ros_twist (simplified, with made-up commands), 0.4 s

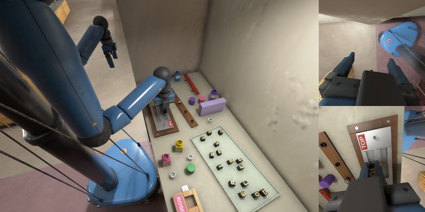R 354 -146 55, 0 0 -100, -94 35 0, 17. L 300 329 143, 1 1 -100, -56 -83 -1, 94. Base. Camera 91 -536 629, 34 57 -75, 82 -57 -6

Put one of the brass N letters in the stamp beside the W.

right_twist: {linear: {x: 0.003, y: 0.003, z: -0.008}, angular: {x: 0.00, y: 0.00, z: 0.00}}
right_gripper: {position: 0.000}
left_twist: {linear: {x: 0.000, y: 0.000, z: 0.000}, angular: {x: 0.00, y: 0.00, z: 0.00}}
left_gripper: {position: 0.094}
cmd_vel: {linear: {x: 0.000, y: 0.000}, angular: {z: 0.000}}
